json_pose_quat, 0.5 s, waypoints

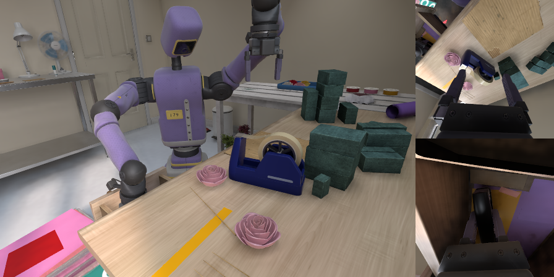R 476 -133 25, 0 -16 -99, -86 50 -9, 26. L 378 249 412, 0 0 -100, 0 100 0, 68. Camera 1005 76 498, -93 3 -38, 5 100 -5
{"right": {"position": [0.476, -0.133, 0.025], "rotation": [0.039, 0.493, -0.866, 0.071], "gripper": 0.026}, "left": {"position": [0.378, 0.249, 0.412], "rotation": [0.001, 0.001, -1.000, 0.001], "gripper": 0.068}}

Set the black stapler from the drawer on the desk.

{"right": {"position": [0.471, -0.136, 0.040], "rotation": [0.038, 0.493, -0.866, 0.071], "gripper": 0.000}, "left": {"position": [0.379, 0.249, 0.412], "rotation": [0.000, 0.001, -1.000, 0.000]}}
